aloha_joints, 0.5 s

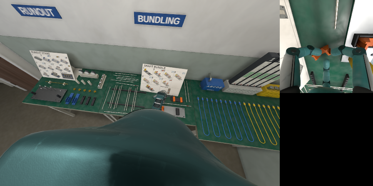R joints 8 17 57 -11 -32 -158, 531 -70 809, 6 5 -100, -92 38 -4, 28, tips 0 -23 136, 19 11 137, -19 11 137. Torso joints 824. Base. Camera 92 17 1700, 46 13 -88, 27 -96 0
[0.148, 0.297, 0.993, -0.197, -0.564, -2.749, 0.19, 0.000, -0.023, 0.136, 0.019, 0.011, 0.137, -0.019, 0.011, 0.137, 0.824, 0.000, 0.000, 0.000]

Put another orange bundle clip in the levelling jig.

[0.150, 0.328, 0.874, -0.237, -0.471, -2.696, 0.19, 0.000, -0.023, 0.136, 0.019, 0.011, 0.137, -0.019, 0.011, 0.137, 0.824, 0.000, 0.000, 0.000]
